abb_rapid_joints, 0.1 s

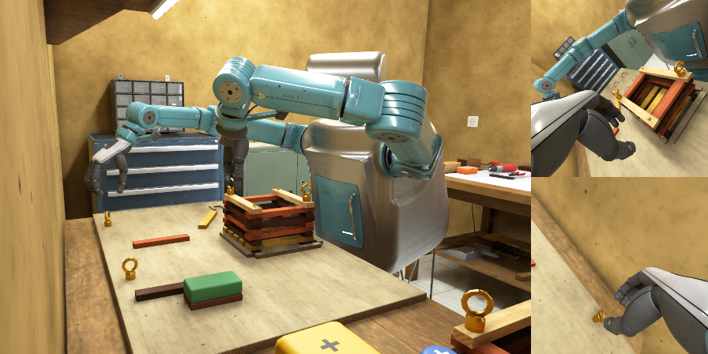R joints 122 22 -103 49 95 -57 16, 773 -201 116, -1 0 -100, 98 20 -1, 36, tips 15 22 124, 21 72 125, 4 72 125. L joints 132 36 -101 75 142 -83 -66, 561 152 186, 0 0 -100, 25 97 0, 39, tips 15 -20 124, 21 -74 125, 4 -74 125. Torso joints 133. Base. Camera 877 891 338, -46 -87 -18, -89 46 1
T_ROB_R: MoveAbsJ [121.6,22.4,-103.0,48.7,95.0,-57.3,16.5], vmax, fine, tool0;
T_ROB_R: g_MoveTo 35.7;
T_ROB_R: Set_thumb [15.3,21.6,124.5];
T_ROB_R: Set_index [20.8,72.2,125.0];
T_ROB_R: Set_middle [3.6,72.5,125.2];
T_ROB_L: MoveAbsJ [132.3,36.1,-101.4,74.6,141.8,-83.2,-66.0], vmax, fine, tool0;
T_ROB_L: g_MoveTo 39.5;
T_ROB_L: Set_thumb [14.8,-19.7,124.3];
T_ROB_L: Set_index [21.2,-74.1,125.3];
T_ROB_L: Set_middle [3.8,-74.2,125.0];
Set_torso [133.0];
Set_base [0.0,0.0,0.0];

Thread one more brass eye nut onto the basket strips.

T_ROB_R: MoveAbsJ [118.7,21.8,-104.2,47.4,93.5,-54.0,18.1], vmax, fine, tool0;
T_ROB_R: g_MoveTo 35.6;
T_ROB_R: Set_thumb [15.6,21.7,124.1];
T_ROB_R: Set_middle [3.6,72.5,125.1];
T_ROB_L: MoveAbsJ [133.9,36.8,-104.9,74.7,139.1,-74.2,-54.5], vmax, fine, tool0;
T_ROB_L: g_MoveTo 39.7;
T_ROB_L: Set_thumb [15.0,-19.6,124.1];
T_ROB_L: Set_index [21.2,-73.9,125.0];
T_ROB_L: Set_middle [3.9,-74.0,125.0];
Set_base [-0.1,-0.1,0.0];
